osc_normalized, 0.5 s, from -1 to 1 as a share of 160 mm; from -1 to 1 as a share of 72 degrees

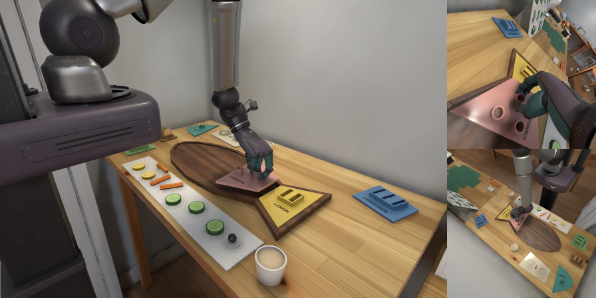R 428 -76 56, 0 4 -100, 13 -99 -4, 16, tips 15 32 124, 24 63 125, 6 63 124, -10 43 56, -22 42 51. Base. Camera -48 -497 413, 58 70 -40, 76 -65 -2

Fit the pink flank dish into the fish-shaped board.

[0.003, -0.006, -0.010, 0.000, 0.000, 0.000, 0.97, 0.009, 0.005, -0.005, 0.000, 0.000, 0.000, 0.000, 0.000, 0.000, 0.000, 0.000, 0.000, 0.000, 0.000, 0.000, 0.000, 0.000, 0.000]
